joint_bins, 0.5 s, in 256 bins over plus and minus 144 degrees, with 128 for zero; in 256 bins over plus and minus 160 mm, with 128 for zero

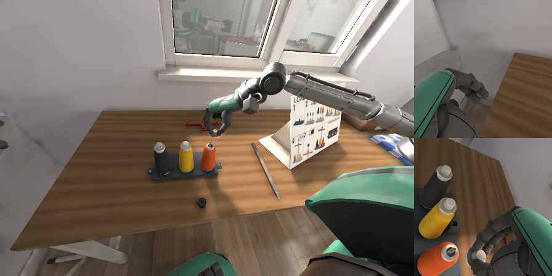R joints 69 88 -51 129 90 -58 4, 448 -247 176, 2 0 -100, 80 60 1, 10, tips 14 33 124, 23 57 124, 6 59 126, -10 42 56, -22 42 51. L joints 101 79 -75 127 68 -67 86, 522 224 257, 21 -43 -88, -91 -41 -1, 58, tips 15 -10 125, 24 -83 126, 6 -83 126, -10 -40 66, -22 -40 59. Torso joints 186. Base. Head -28 34. Camera 164 -41 475, 61 -38 -69, -45 -89 9

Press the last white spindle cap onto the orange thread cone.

127 128 128 132 125 129 133 0 128 128 128 128 128 128 128 128 128 128 128 128 128 128 128 128 128 128 128 128 128 128 155 128 128 128 128 128 128 128 128 128 128 128 128 128 128 128 128 128 128 128 128 128
